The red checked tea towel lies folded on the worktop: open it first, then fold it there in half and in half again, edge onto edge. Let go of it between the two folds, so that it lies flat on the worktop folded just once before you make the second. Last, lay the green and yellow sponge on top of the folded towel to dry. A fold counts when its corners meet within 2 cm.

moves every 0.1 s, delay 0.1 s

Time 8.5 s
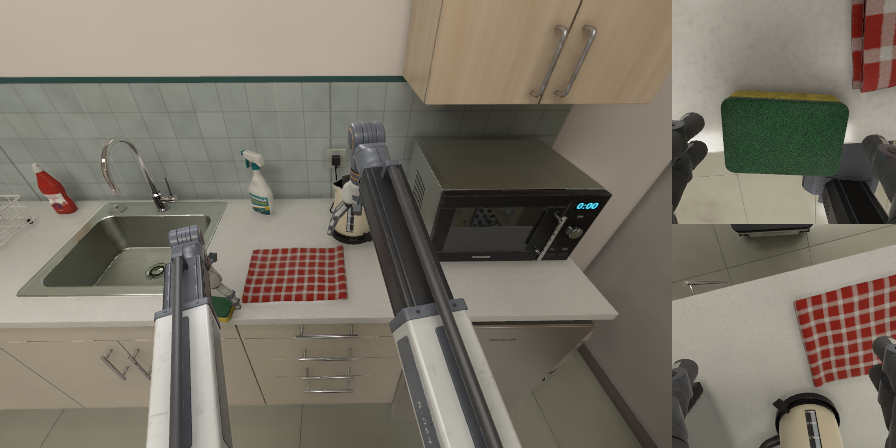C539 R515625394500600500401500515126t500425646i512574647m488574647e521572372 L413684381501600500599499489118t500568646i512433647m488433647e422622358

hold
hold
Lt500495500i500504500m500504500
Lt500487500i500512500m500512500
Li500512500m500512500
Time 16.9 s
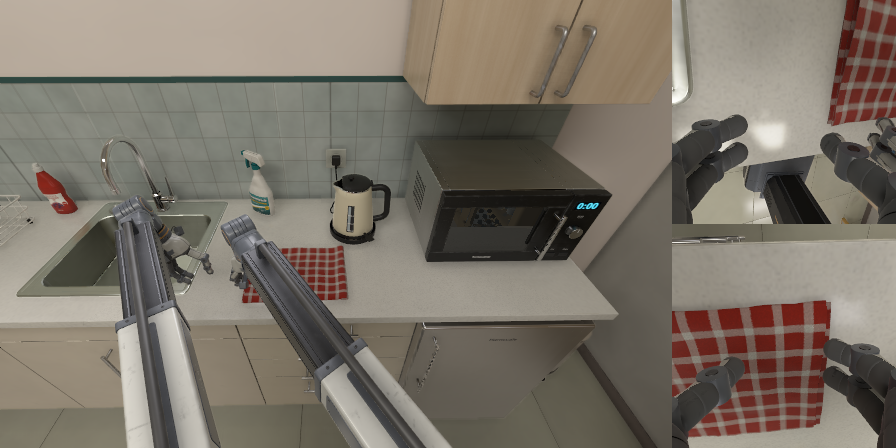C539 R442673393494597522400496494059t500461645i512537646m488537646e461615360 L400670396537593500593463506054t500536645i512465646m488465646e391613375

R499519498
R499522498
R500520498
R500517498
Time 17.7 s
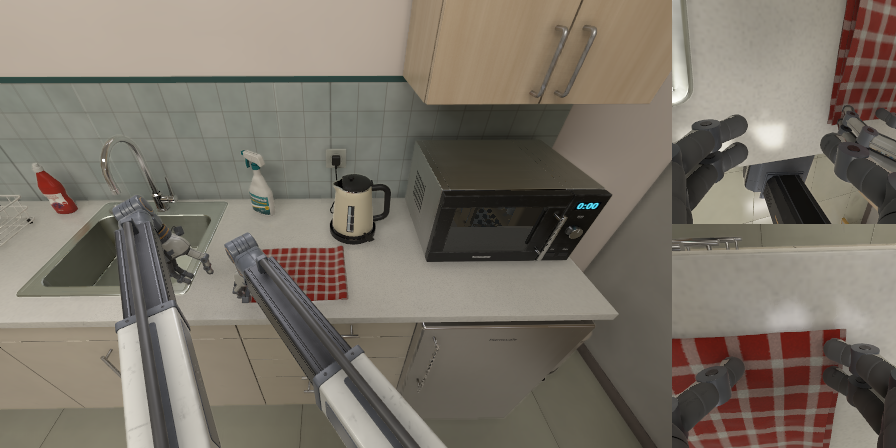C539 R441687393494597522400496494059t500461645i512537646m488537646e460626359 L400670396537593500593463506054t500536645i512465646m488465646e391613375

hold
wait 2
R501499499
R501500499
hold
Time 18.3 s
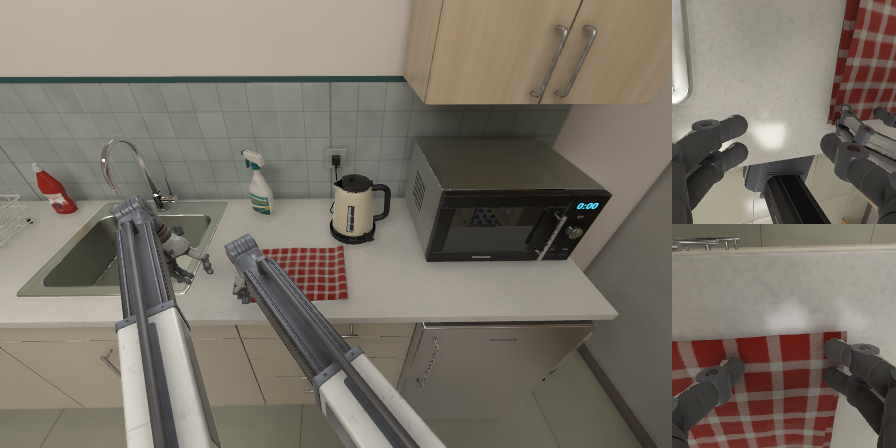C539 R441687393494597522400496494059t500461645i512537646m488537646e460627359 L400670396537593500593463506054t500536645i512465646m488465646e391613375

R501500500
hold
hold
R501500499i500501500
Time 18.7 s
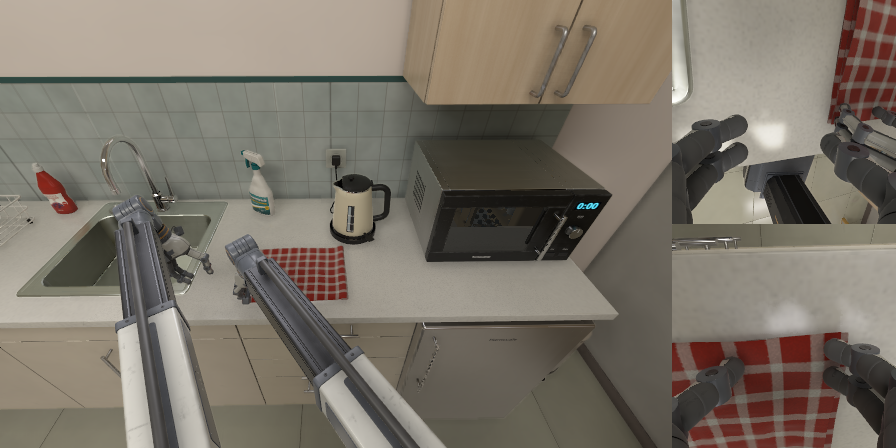C539 R441688393494597522400495494059t500461645i512538646m488537646e460627360 L400670396537593500593463506054t500536645i512465646m488465646e391613375

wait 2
Rt500499500
hold
Rt500502500i500498500m500498500
R502500499500500501500t500505500i500496500m500496500
Rt500510498i500493499m500492499
R503500499t500515498i500489499m500489499
R503500500t500514498i500489499m500490499
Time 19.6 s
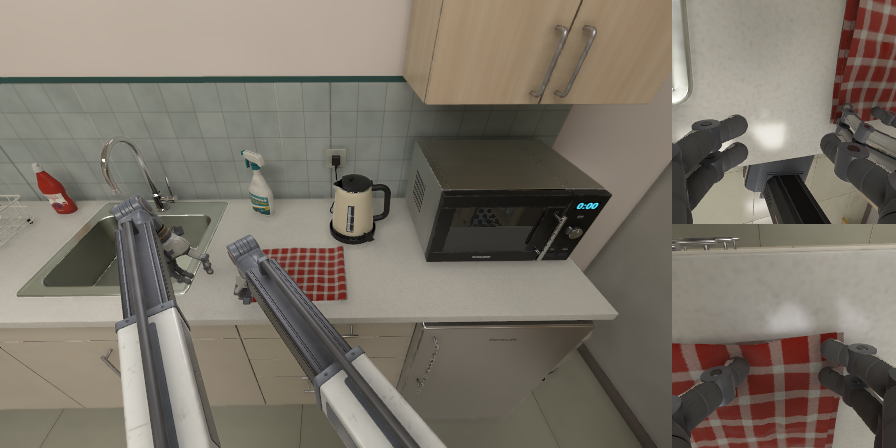C539 R441688393493597522400495494048t500467645i512534646m488532646e461627360 L400670396537593500593463506054t500536645i512465646m488465646e391613375

Rt500511498i500490499m500491499
R503500499t500509498i500490499m500491499
R503500499t500507499i500491499m500492499
R503500499t500506499m500494499
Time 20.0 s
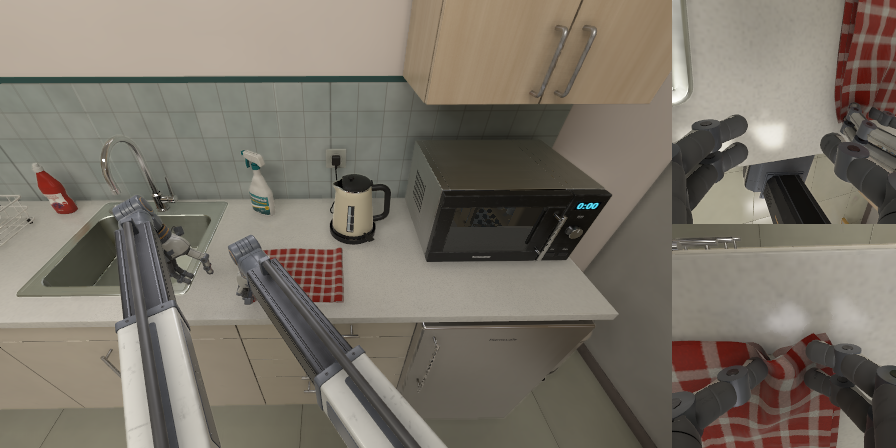C539 R442688393493597522400494494024t500481642i512523645m488521645e462628360 L400670396537593500593463506054t500536645i512465646m488465646e391613375

R503500499t500504500i500494500m500495500
R503500499t500504500i500495500m500495500
R503500500t500504500i500495500
R504500500t500505499i500494499m500495499
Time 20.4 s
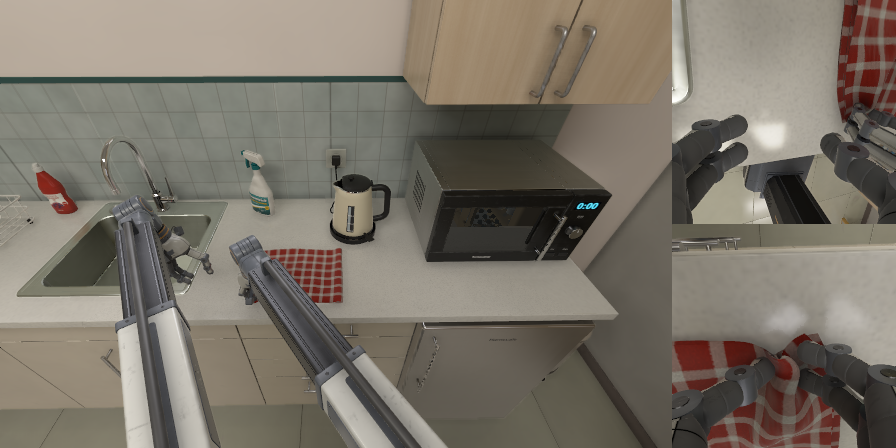C539 R442688393493597522400494494014t500485642i512517644m488516645e462628360 L400670396537593500593463506054t500536645i512465646m488465646e391613375

Rt500506499i500494499m500494499
R503500499t500506498i500494499
R503500499t500506498i500495499m500495498
R504500500t500506498i500495499m500494498
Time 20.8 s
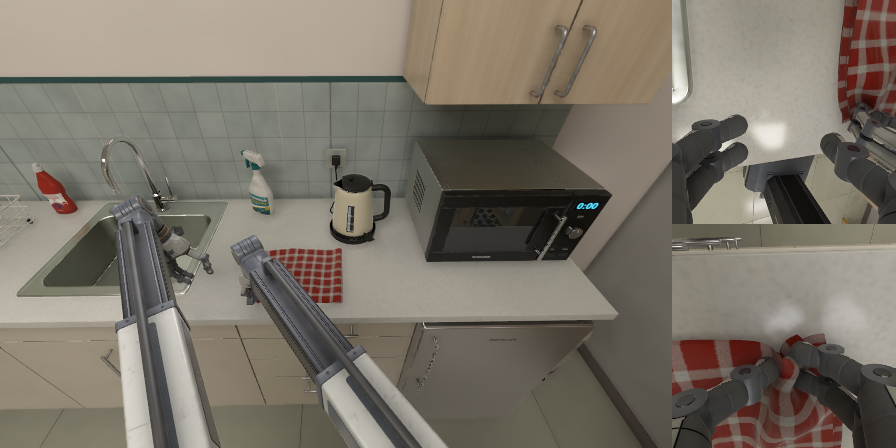C539 R443688393493597522400494494007t500489642i512512644m488513645e463628360 L400670396537593500593463506054t500536645i512465646m488465646e391613375

hold
R503500499
R503500499i500496499m500493498
R504500500
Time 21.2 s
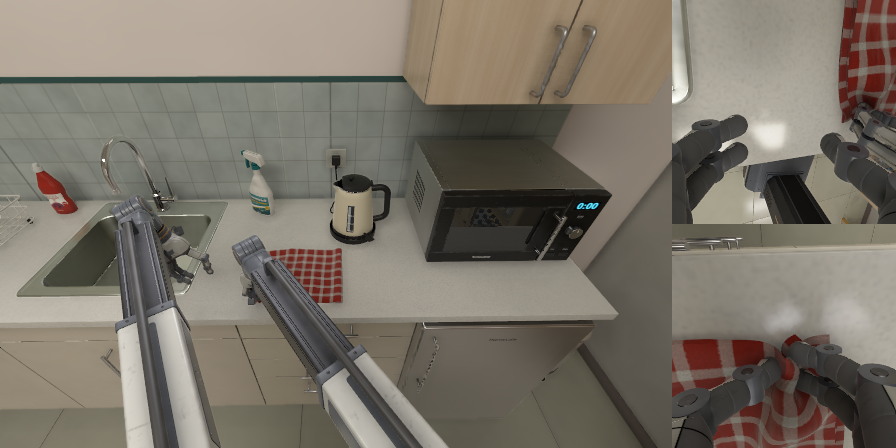C539 R444688393493597522400494494005t500490642i512511644m488513645e464628360 L400670396537593500593463506054t500536645i512465646m488465646e391613375

R504500500t500505498
Ri500495499
hold
R502500499
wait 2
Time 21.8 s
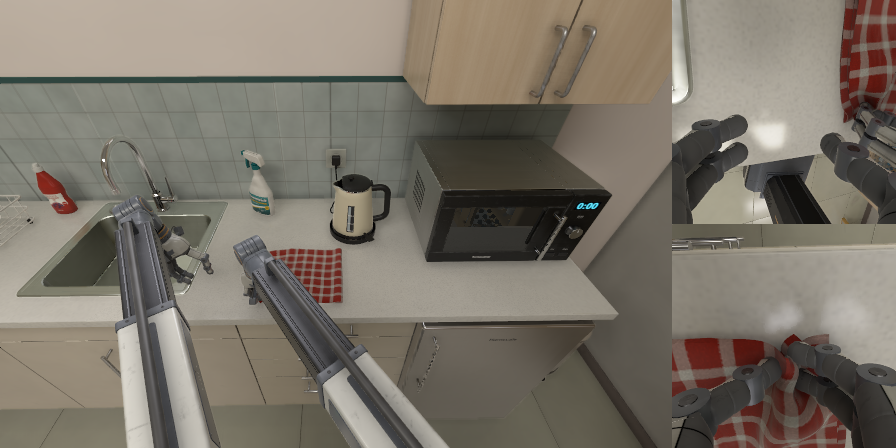C539 R445688393493597522400494494004t500490642i512510644m488513645e464628360 L400670396537593500593463506054t500536645i512465646m488465646e391613375

hold
R503494499
R505488499
R507482500t500505499m500493498
R507478500
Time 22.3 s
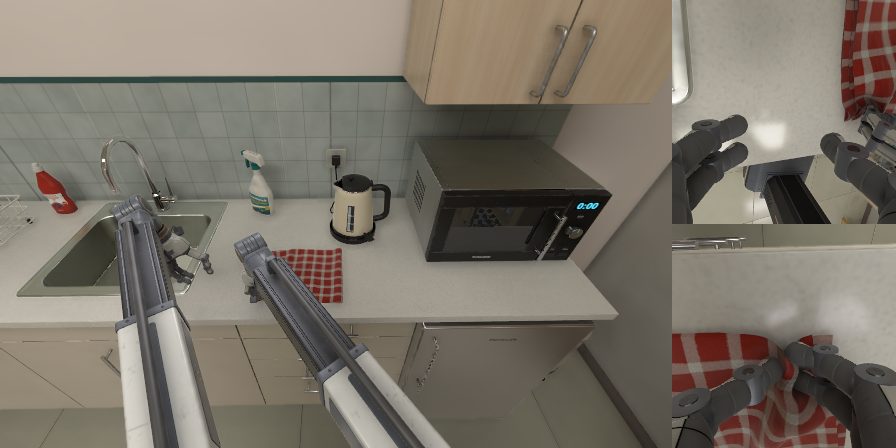C539 R446686393493597522400495494002t500491642i512509644m488512645e465626359 L400670396537593500593463506054t500536645i512465646m488465646e391613375

R506479499t500506498i500496499
R506482499m500492498
R505486499t500506498i500495499
R504489500m500492497
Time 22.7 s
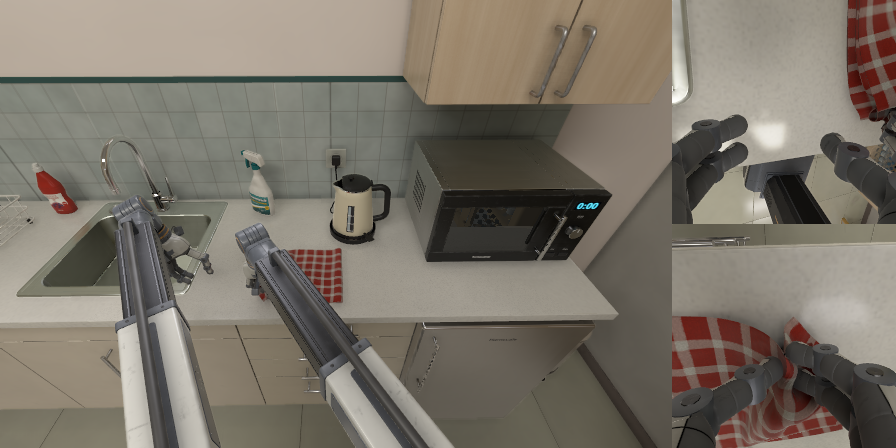C539 R448678393493597522400495494002t500491642i512509645m488511646e467620359 L400670396537593500593463506054t500536645i512465646m488465646e391613375

Rt500507498i500495498
R501497499i500494498m500492497
Rt500508497m500491497
hold
Ri500493498
Rm500490496
Ri500493497 L502499499t500496500i500504500m500504500
R503499499500500503500t500509496 L507500499501500498500i500505500m500505500
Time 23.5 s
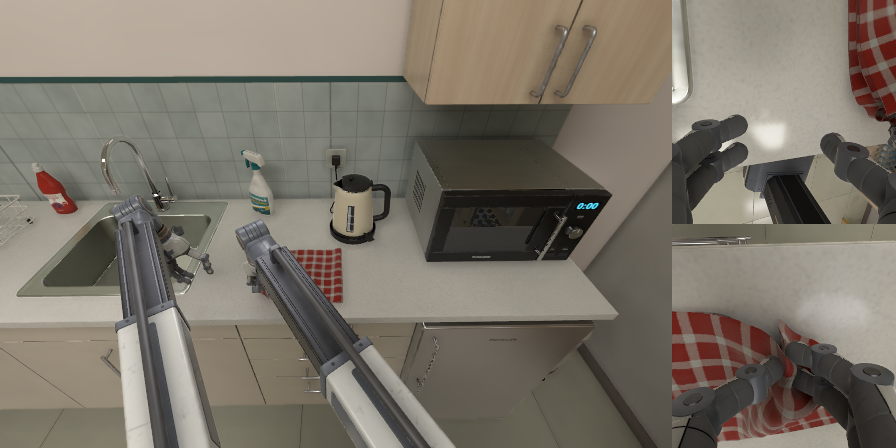C539 R449676393493597522400495494001t500491643i512509646m488511646e468617359 L400670396537593500593463506054t500536645i512465646m488465646e391613375

R504500499499500506500 L513502499501501496500t500495500
R506502499498499509500 L519504498501501494500t500496500i500505500m500505500
R507502500498498511500 L523506498500501492500t500495500i500505500m500505500
R507502499498498511500 L525507498500501492500t500496500i500505500m500505500
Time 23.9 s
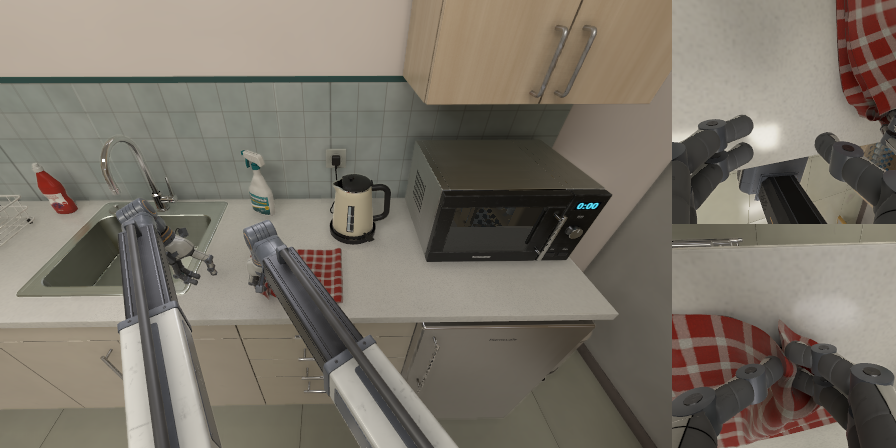C539 R450677393486597521401487494001t500492643i512509645m488511646e472618360 L404671396542591501591458505044t500531645i512470646m488470646e392615374

R507503499498499512500 L525507499501501492500t500496500i500505500m500505500
R507503499498499512500 L525506499501501492500t500496500i500505500m500504500
R508503499498499512500 L525507498501501492500t500496500i500505500m500504500
R507503500498498512500 L525507498501501492500t500496500i500505500m500504500
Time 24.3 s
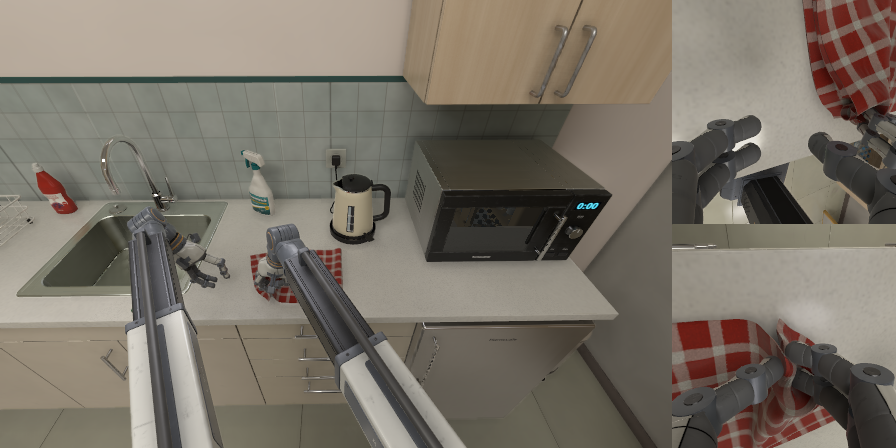C539 R452679393470594517405471493001t500492643i512509645m488511646e483621361 L415674396552585501585448504033t500526645i512476646m488476646e396621374

R507503499498498512500 L524507498501500492500t500496500i500505500m500504500
R507503499497498511500 L524507498501500492500t500496500i500505500m500504500
R507504499497499511500 L524506498501501492500t500496500i500505500m500504500
R506503500498499510500 L522505499501501493500t500496500i500505500m500504500
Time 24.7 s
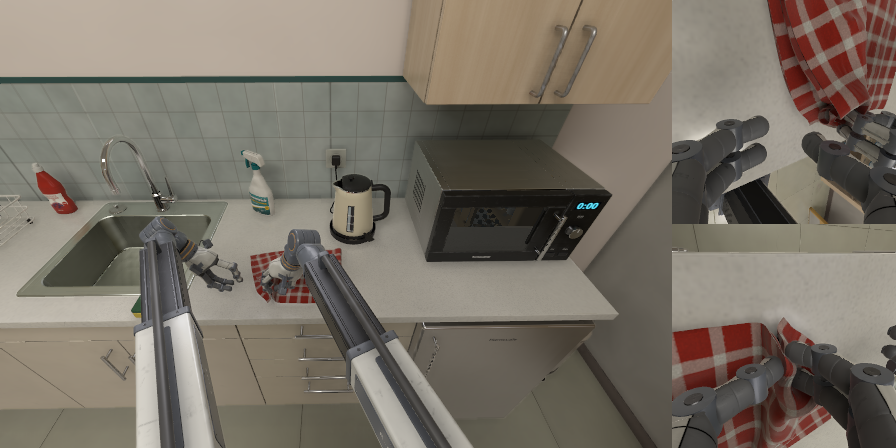C539 R454680393454588513411455492001t500492643i512509646m488511646e493626363 L425678396562579501579438502023t500522645i512482646m488480646e400627373

R505502499499499509500 L518505499500501494500t500496500i500505500m500504500
R504501499499499507500 L514503499500500495500t500496500i500505500m500504500
R503501499499499505500 L510502499501500497500t500496500i500505500m500504500
Lt500496500i500505500m500504500
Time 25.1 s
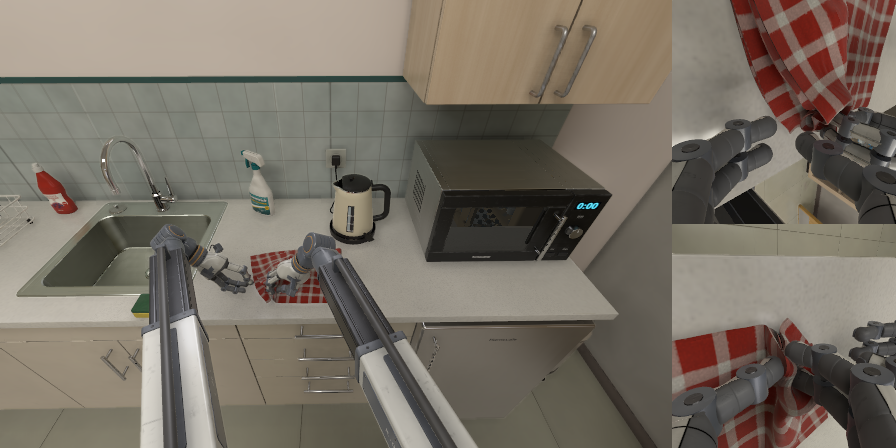C539 R456682393443582510418444492001t500492643i512509646m488511646e500630364 L433680396569573501573431501014t500517645i512487647m488485646e403632373

R501499499 L502499498t500496500i500505500m500504500
Lt500496500i500505500m500504500
L501498499t500496500i500505500m500505500
Lt500496500i500503500m500505500
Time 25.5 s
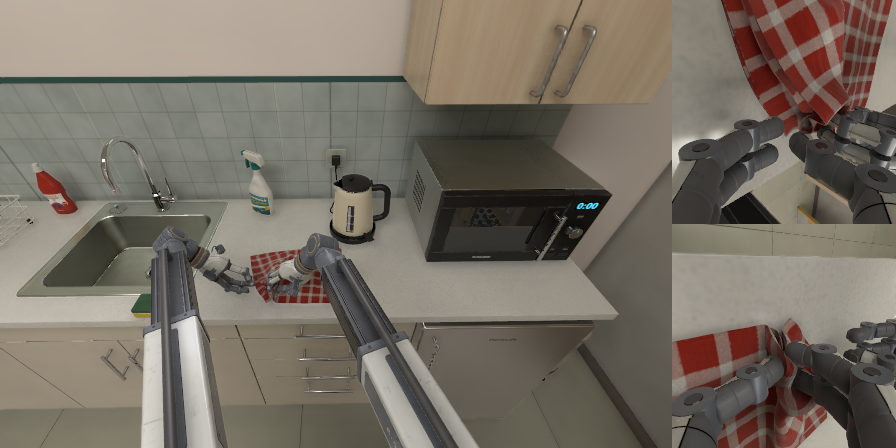C539 R456682393441580509419442492001t500492643i512509646m488511646e501631365 L434681396569572502572431501004t500512645i512493647m488489646e404633372

Lt500496500m500505500
Lt500496500m500504500
R500499499 Lt500498499i500502499m500502499
Lt500495498i500505498m500504498
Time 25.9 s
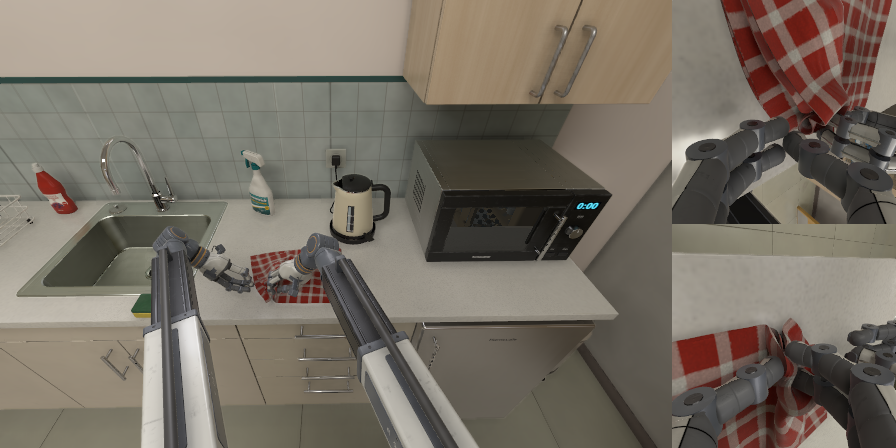C539 R456682393441580509419442492001t500492643i512509646m488511646e501631365 L434681396569572501572431501000t500507645i512496647m488495647e404633372

Lt500495498m500504498
Lt500495498
Lt500499500i500502500m500501500
L503500498
L507502498i500502499
L512503497499500499500
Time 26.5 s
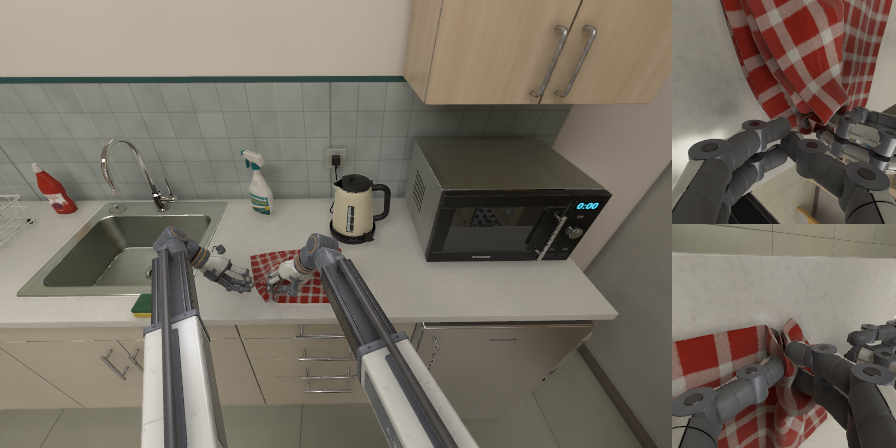C539 R456682393441581509419442492001t500492643i512509646m488511646e501631365 L435681395569572502572431501000t500506645i512497647m488496646e404633372

L516505496t500498499
L517506496
L514506497
L511505498
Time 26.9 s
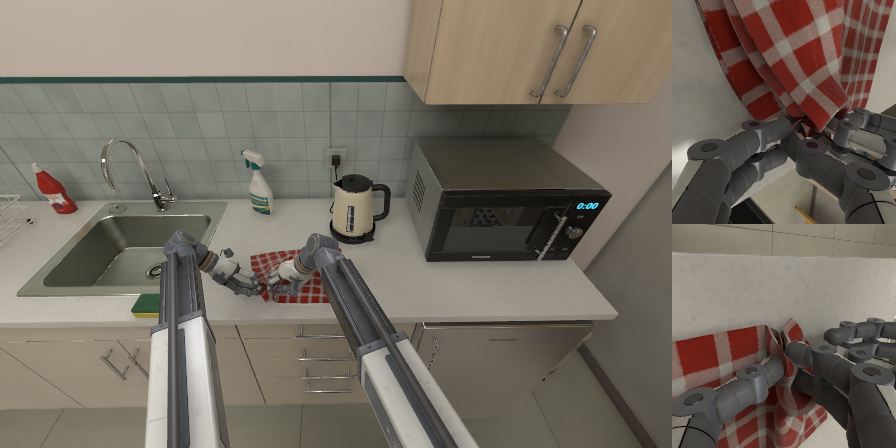C539 R456682393441580509419442492001t500492643i512509646m488511646e501631365 L441684394570571501571430501000t500506645i512497646m488496646e409636371

L508505498
L505503498
L502500499t500495498i500506498m500503499
Lm500504499
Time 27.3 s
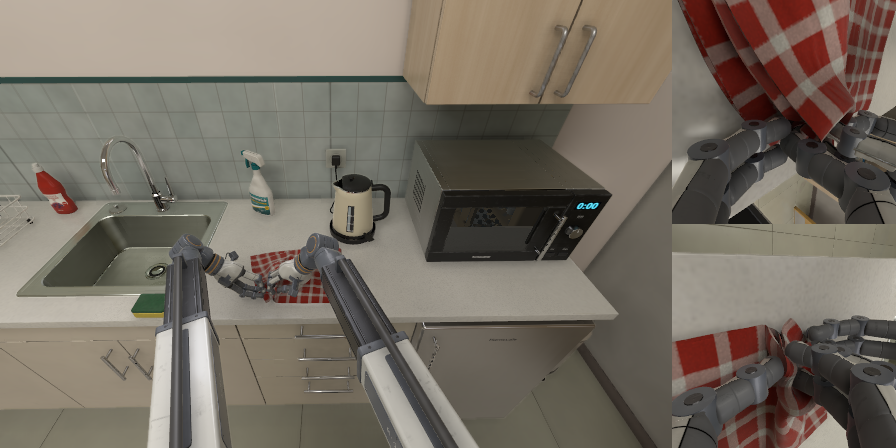C539 R456682393441580509419442492001t500492643i512509646m488511646e501631365 L444686394570571501571430501000t500506645i512497646m488496646e411638371

Li500506498
hold
Lm500503498
Li500506498
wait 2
L501499499m500503499
L501500499
hold
L501500499t500495498
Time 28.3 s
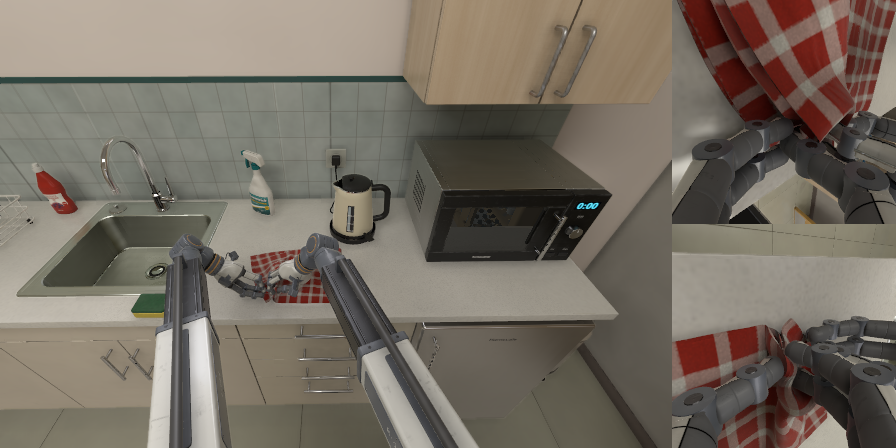C539 R456682393441580509419442492001t500492643i512509646m488511646e501631365 L444686394570571501571430501000t500506645i512499647m488497646e412638371

L500501499
hold
L500500499
L501500499
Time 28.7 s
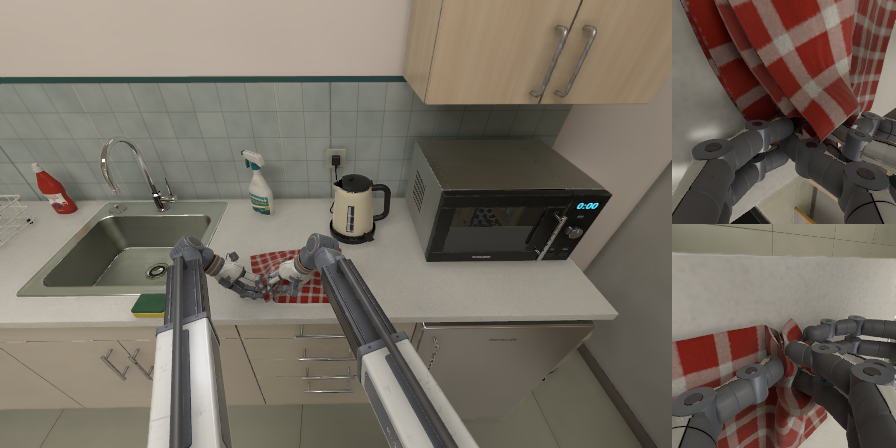C539 R456682393441581509419442492001t500492643i512509646m488511646e501631365 L443687394570571501571430501000t500506645i512499647m488497646e411639371

L501501499
hold
hold
hold
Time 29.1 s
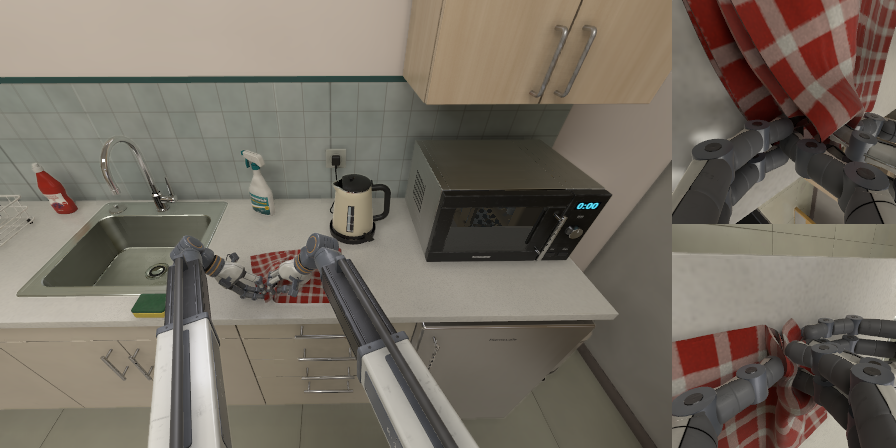C539 R456682393441580509419442492001t500492643i512509646m488511646e501631365 L444688394570571501571430501000t500506645i512499647m488497646e411639371

hold
L501500499
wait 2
L500500499
hold
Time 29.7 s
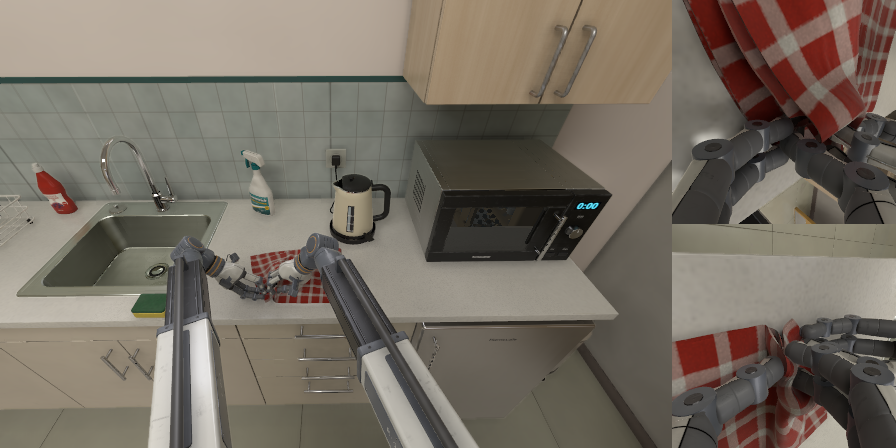C539 R456682393441580509419442492001t500492643i512509646m488511646e501631365 L444688394570571501571430501000t500506645i512499647m488497646e412640371

hold
L501500499
hold
hold
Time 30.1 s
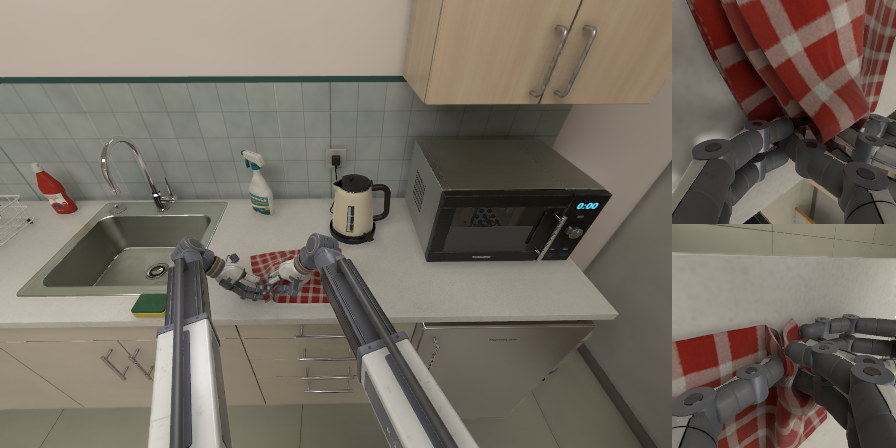C539 R456682393441580509419442492001t500492643i512509646m488511646e501631365 L444689394570571501571430501000t500506645i512499647m488497646e411640371

R502496499500500499500t500507497m500491496 L501499499
R503493499500501498500t500505498i500495498m500492497 L501500499
R505490499500501497500t500504499i500496499m500493498
R508487498500501496500t500503499i500497499m500494498 L500500499
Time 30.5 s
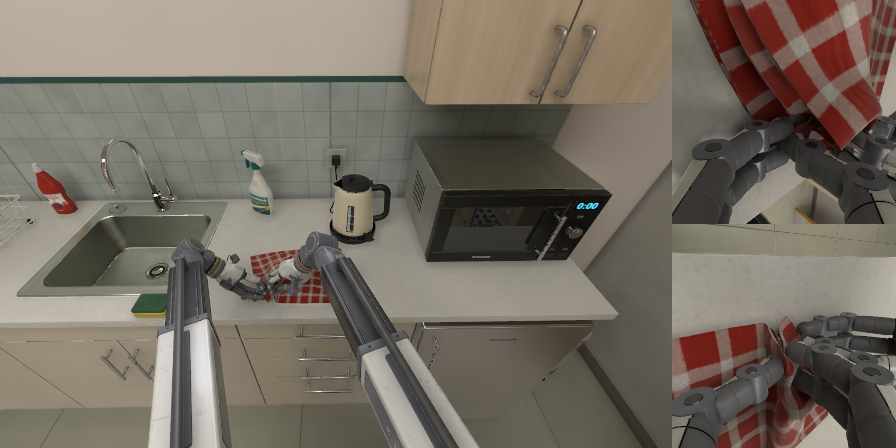C539 R456681393443582509418444492001t500492643i512509645m488511646e501630365 L444689394570571501571430501000t500506645i512499647m488497646e412640371

R510484498499501495500m500495498
R511481499499501494500t500503499 L500500498
R511480499499502494500
R511481499500502494500 L501500499
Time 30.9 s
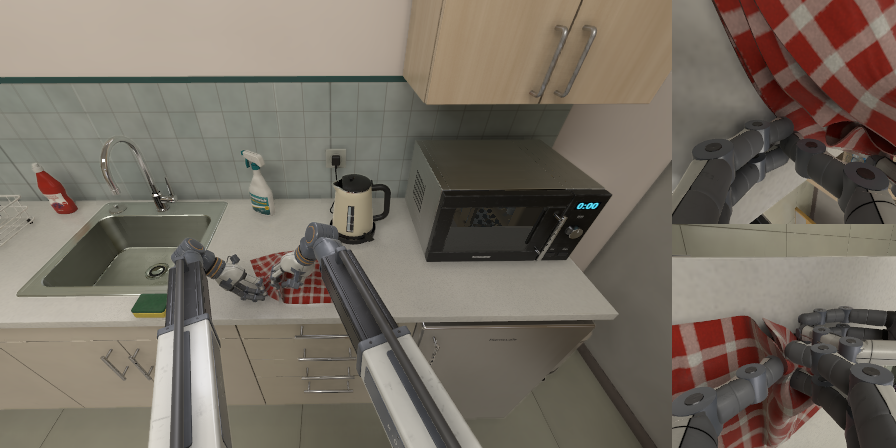C539 R461675393450586509414450494001t500491644i512509646m488510646e501623364 L444690394570571501571430501000t500506645i512499647m488497646e411641371

R510483499500501495500t500503499i500498499 Lm500503499
R508485499499501495500
R507488500499501496500 L501500499t500497499i500500499m500501500
R505492499 Lt500499499i500499499m500499500
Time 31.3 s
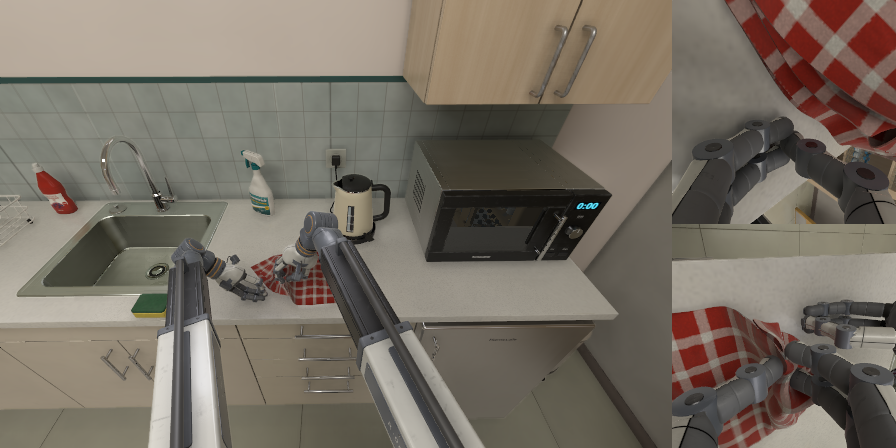C539 R464668393456589510410457496001t500491644i512509646m488510646e501616364 L444690394570572501572430501000t500506645i512499647m488498646e411641371

R503495499500500499500 L501500499
Lt500498499
Lt500497499i500501500m500501500
Rm500497499
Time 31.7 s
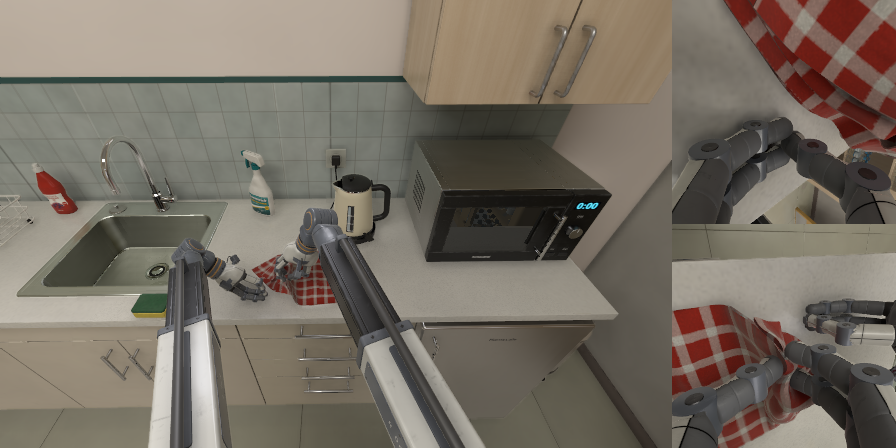C539 R465667393458590510409458497001t500491644i512509646m488510646e501614364 L443690394570572501572430501000t500507645i512498646m488498646e411641371

hold
Li500500499m500499500
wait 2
Lm500501500
R500499499 L500500499t500497499
R495500499 L495499500
R489502499501500499500 L489497500500500500500m500500499
R483504499502499498500 L482495500
R480505499 L479493500i500501500m500501499
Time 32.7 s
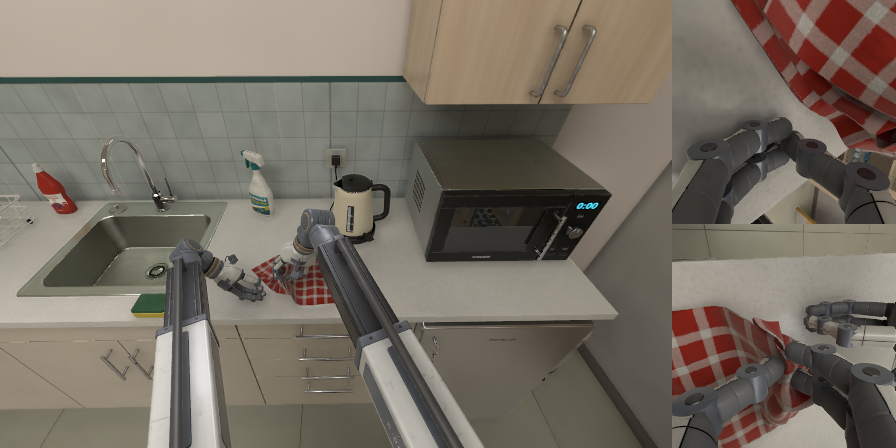C539 R463668393458590510409458496001t500491644i512509646m488510646e498614364 L441690394570572501572430501000t500506645i512497646m488497646e409641371

R478505499502499499500 L477492500
R478505499502499499500 L477492500
R478505499502499498500t500502499 L477492500
R480506499 L479491500
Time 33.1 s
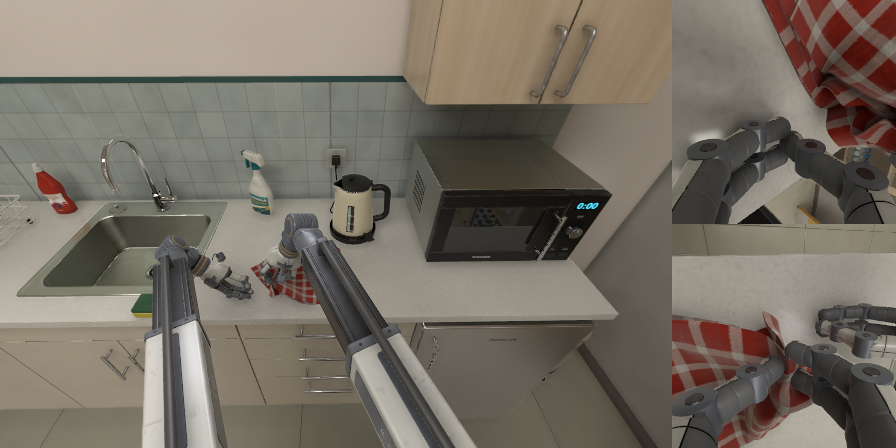C539 R454671393460591511408461494001t500491644i512509646m488510646e490616364 L432687395570572501571430501000t500505645i512497646m488496646e401639372

R488511498501499503500 L486492500
R498515499501499507500 L495494500
R509516500500499510500 L507496500500500501500
R516515499499499511500 L515497499
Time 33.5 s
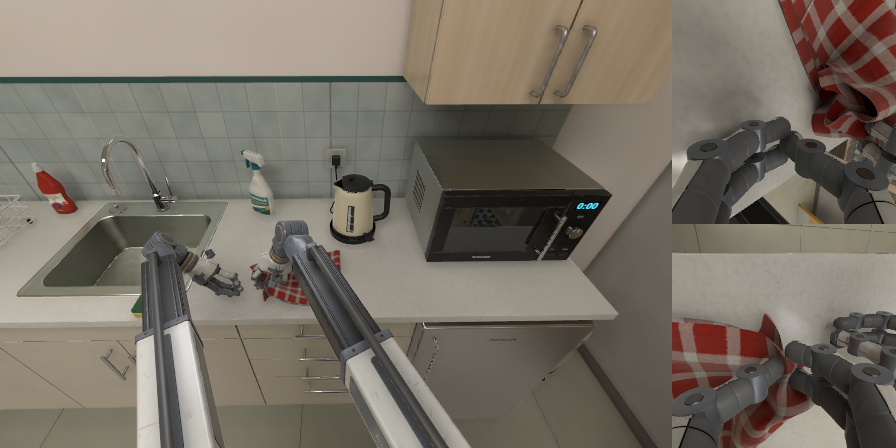C539 R449676393457590512410458492001t500491644i512509646m488510646e487621364 L426685395570572501572430501000t500505645i512497646m488496646e396637373

R517513499499499510500 L517498499
R515511499499499509500 L514499499
R511508499499499507500 L511499499
R508506499499500504500 L508499499
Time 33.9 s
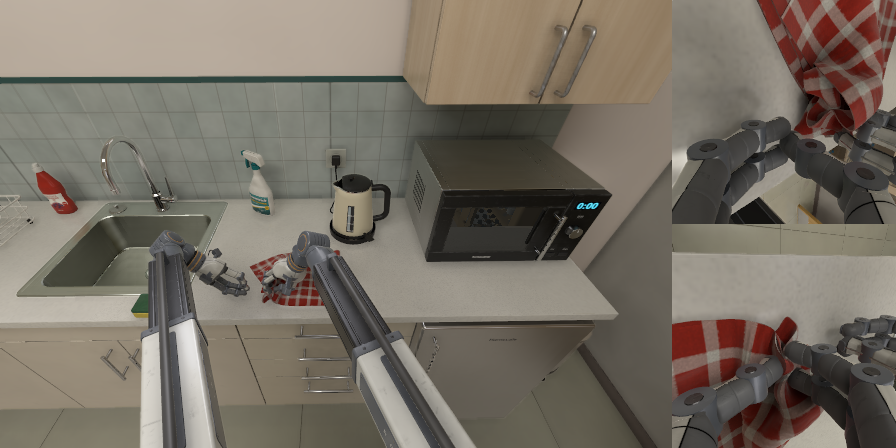C539 R454682393445583510417445492001t500491644i512509646m488510646e498630364 L431685395569572501572431501000t500505645i512497646m488496646e401636373

R505502500500500502500
hold
hold
hold
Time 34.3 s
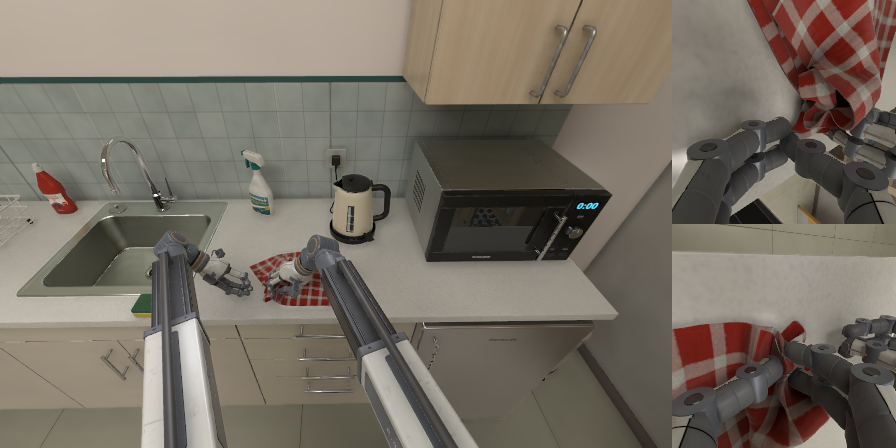C539 R456683394441580510419442492001t500491644i512509645m488510646e502632365 L433685395569572501572431501000t500505645i512497646m488496646e403636373

L501498499
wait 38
R503499494498502500500 L502498497
R506498490497504501500 L504498496
R508498486496506501500 L507497494
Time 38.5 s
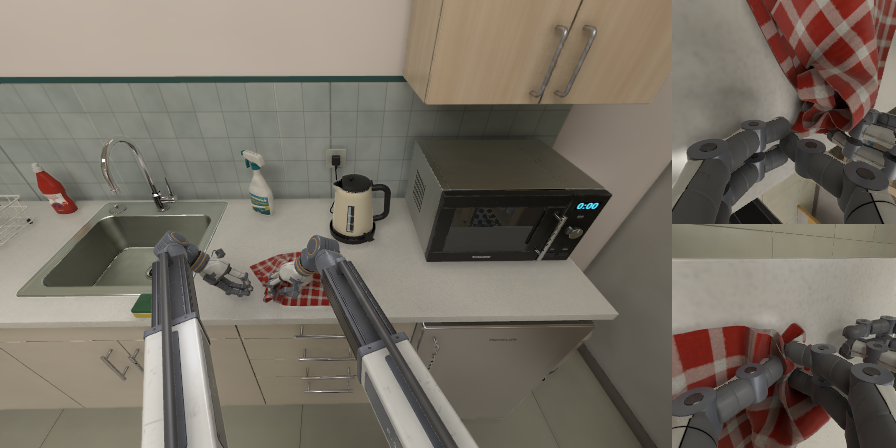C539 R457683392441580509419442494001t500491644i512509645m488510646e502632364 L433685395569572501572431501000t500505645i512497646m488496646e403636372

R509498484495506501500 L508497493
R509498484495506500500 L508497493501500500500
R508497487496505500500 L507498494
R506497490497504501500 L505498496
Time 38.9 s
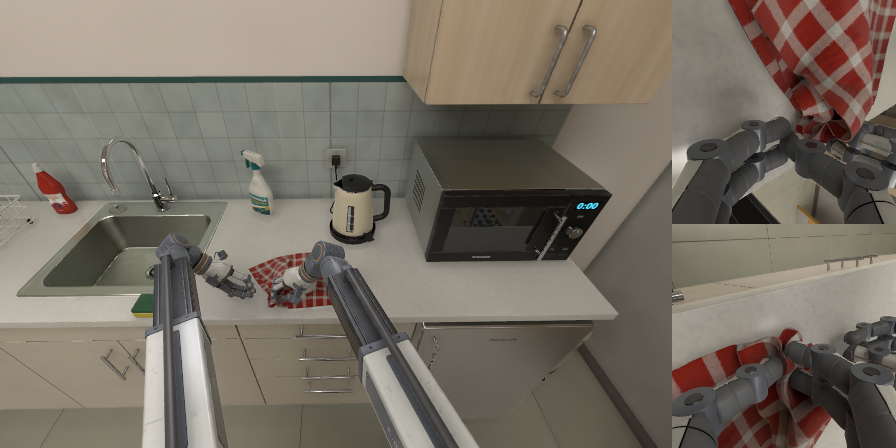C539 R460683386441581509419441505001t500491644i512509645m488510646e505632358 L436684392569572501572431501000t500505645i512497646m488496646e405636370

R505498492497503501500 L503498497
L502498498
hold
L501499499
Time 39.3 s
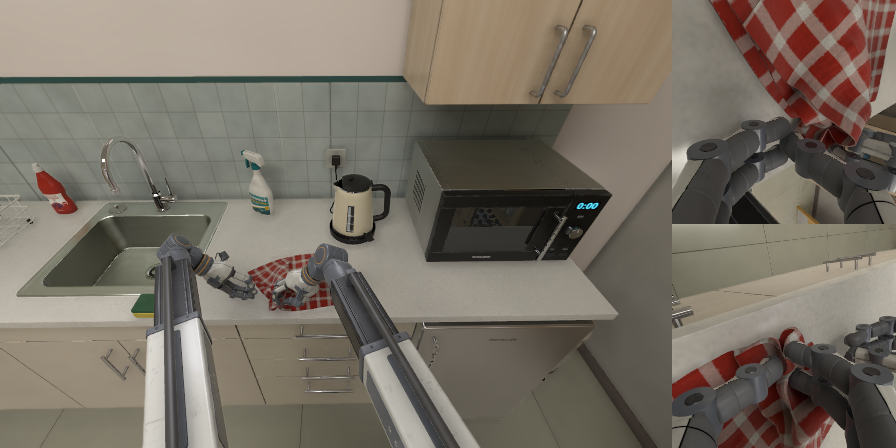C539 R461683384441580508420440510001t500491644i512509645m488510646e507632356 L437684392569572501572431501000t500505645i512497646m488496646e407636369

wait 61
L500498500
L496497505499501503500
L491496512498501506500
L487495518497501509500
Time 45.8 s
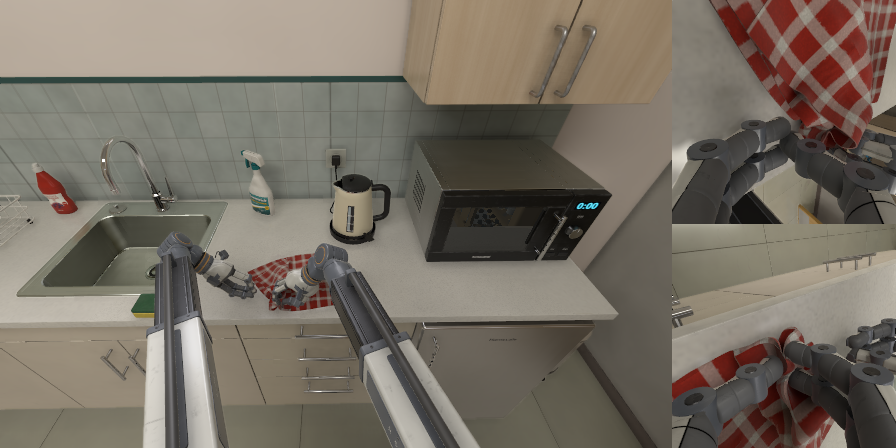C539 R461683384441580508420441510001t500491644i512509645m488510646e507632356 L436684393567574500574433501000t500505645i512497646m488496646e406635370

L483494522497501512500
L482493524496501513500
L482493523496502512500
L485494520497501511500
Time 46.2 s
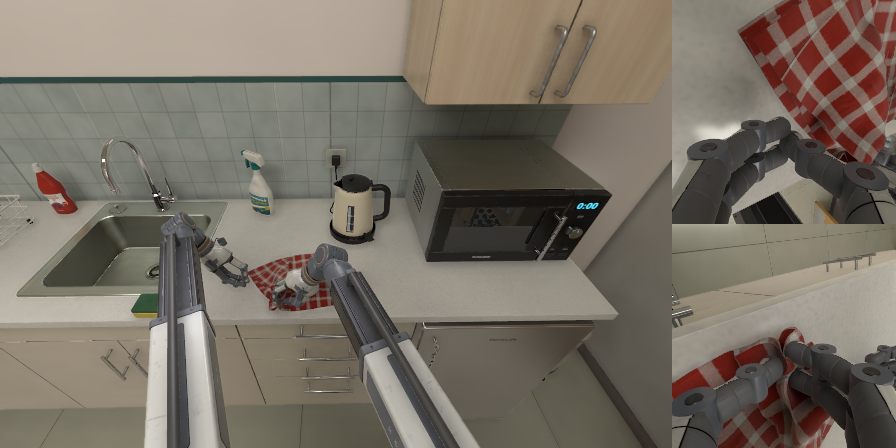C539 R461683384441580508420441510001t500491644i512509645m488510646e507632356 L429682403555584495584445503000t500505645i512497646m488496646e406629381

L487495517498501509500
L491496513498501507500
L493497509498501505500
L497498504499500503500
